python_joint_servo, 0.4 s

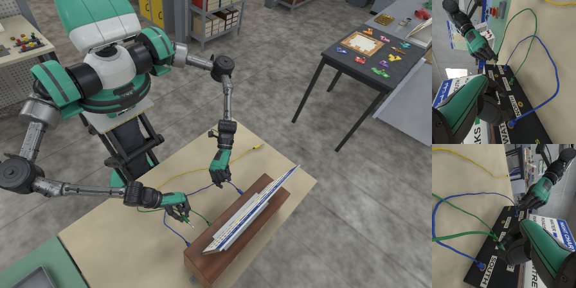R joints 68 51 -76 97 81 -35 -63, 581 -117 136, 64 0 -77, -1 100 0, 2, tips 15 34 124, 16 58 126, 6 45 65, -10 43 58, -22 41 53. L joints 75 48 -82 96 81 -33 -57, 589 91 150, 63 -1 -78, -1 100 -2, 19, tips 15 -23 125, 16 -71 126, 6 -44 74, -10 -40 66, -22 -39 60. Torso joints 307. Base. Camera 843 -329 991, -38 49 -78, 71 70 9
right.servo_j([1.192, 0.896, -1.323, 1.700, 1.416, -0.604, -1.108])
right.gripper.move(0.002)
right.move_thumb(0.015, 0.034, 0.124)
right.move_index(0.016, 0.058, 0.126)
right.move_middle(0.006, 0.045, 0.065)
right.move_ring(-0.010, 0.043, 0.058)
right.move_little(-0.022, 0.041, 0.053)
left.servo_j([1.315, 0.838, -1.439, 1.674, 1.411, -0.573, -0.996])
left.gripper.move(0.019)
left.move_thumb(0.015, -0.023, 0.125)
left.move_index(0.016, -0.071, 0.126)
left.move_middle(0.006, -0.044, 0.074)
left.move_ring(-0.010, -0.040, 0.066)
left.move_little(-0.022, -0.039, 0.060)
torso.move(0.307)
base.move(0.000, 0.000, 0.000)

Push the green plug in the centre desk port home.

right.servo_j([1.185, 0.797, -1.326, 1.587, 1.414, -0.593, -1.140])
right.gripper.move(0.000)
right.move_thumb(0.017, 0.043, 0.122)
right.move_index(0.017, 0.049, 0.123)
right.move_middle(0.006, 0.045, 0.064)
right.move_ring(-0.010, 0.043, 0.057)
right.move_little(-0.022, 0.041, 0.052)
left.servo_j([1.288, 0.916, -1.404, 1.675, 1.531, -0.574, -1.150])
left.move_index(0.015, -0.070, 0.126)
left.move_middle(0.006, -0.044, 0.075)
left.move_little(-0.021, -0.039, 0.059)
